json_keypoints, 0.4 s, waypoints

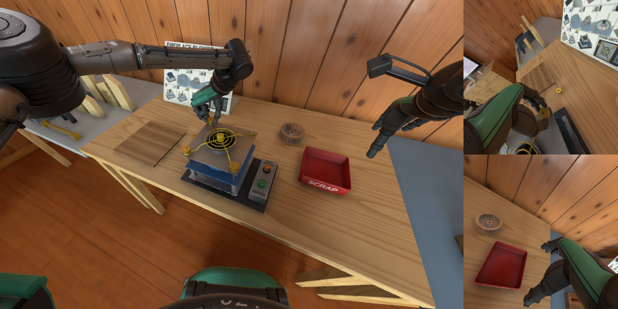R 440 -323 221, 0 0 -100, 82 -57 0, 96, tips 15 -12 123, 21 106 124, 4 106 125, -13 107 122, -28 104 102. L 575 111 168, 2 -1 -100, -32 -95 0, 18, tips 13 -29 124, 24 -62 126, 5 -61 125, -10 -42 56, -22 -41 51. Base. Head 4 41. Camera 141 6 482, 66 5 -75, 7 -100 -1
{"right": {"points": [440.5, -322.6, 340.7, 392.6, -289.5, 220.8, 487.7, -355.8, 220.6], "thumb": [15.0, -12.0, 123.1], "index": [21.1, 105.6, 124.2], "middle": [4.0, 106.2, 125.3], "ring": [-12.5, 106.7, 121.6], "little": [-28.1, 104.4, 102.2]}, "left": {"points": [572.9, 112.3, 287.6, 568.9, 93.6, 167.7, 581.0, 129.3, 167.6], "thumb": [12.9, -28.7, 124.1], "index": [24.2, -61.5, 125.8], "middle": [5.4, -61.3, 124.5], "ring": [-9.9, -42.0, 56.2], "little": [-21.6, -41.5, 51.1]}, "base": [0.0, 0.0, 0.000], "head": [0.070, 0.717]}

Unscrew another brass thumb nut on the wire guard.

{"right": {"points": [441.4, -322.9, 340.5, 393.4, -289.6, 220.7, 488.5, -355.9, 220.3]}, "left": {"points": [574.1, 111.1, 286.7, 580.4, 100.6, 166.8, 570.2, 120.8, 166.6], "thumb": [20.3, -47.0, 119.1], "index": [22.0, -52.5, 122.6], "middle": [6.2, -56.5, 122.6], "ring": [-9.9, -43.0, 55.2], "little": [-21.0, -40.6, 51.7]}, "base": [0.2, 0.0, 0.000]}
